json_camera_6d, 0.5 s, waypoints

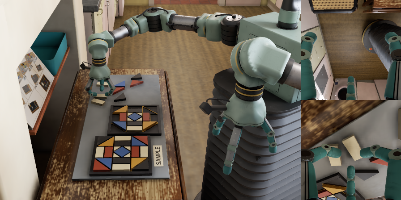R -218 -26 1607, -1 86 52, 85 -26 46, 41, tips 0 -29 132, 25 14 133, -25 14 133. L 212 116 866, -1 85 52, -51 -45 73, 142, tips 0 82 147, 71 -41 147, -71 -41 147. Base. Camera 1600, 1 -85 -52
{"right": {"position": [-0.218, -0.026, 1.607], "rotation": [-0.528, -0.446, 0.723, 0.849, -0.265, 0.456], "gripper": 0.041, "thumb": [0.000, -0.029, 0.132], "index": [0.025, 0.014, 0.133], "middle": [-0.025, 0.014, 0.133]}, "left": {"position": [0.212, 0.116, 0.866], "rotation": [-0.857, 0.261, -0.443, -0.514, -0.451, 0.730], "gripper": 0.142, "thumb": [0.000, 0.082, 0.147], "index": [0.071, -0.041, 0.147], "middle": [-0.071, -0.041, 0.147]}, "base": [0.000, 0.000, 0.000]}

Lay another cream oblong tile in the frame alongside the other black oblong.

{"right": {"position": [-0.222, -0.027, 1.612], "rotation": [-0.528, -0.450, 0.720, 0.849, -0.264, 0.458], "gripper": 0.041, "thumb": [0.000, -0.029, 0.132], "index": [0.024, 0.014, 0.133], "middle": [-0.025, 0.014, 0.132]}, "left": {"position": [0.212, 0.116, 0.866], "rotation": [-0.857, 0.261, -0.444, -0.514, -0.451, 0.729], "gripper": 0.142, "thumb": [0.000, 0.082, 0.147], "index": [0.071, -0.041, 0.147], "middle": [-0.071, -0.041, 0.147]}, "base": [0.000, 0.000, 0.000]}
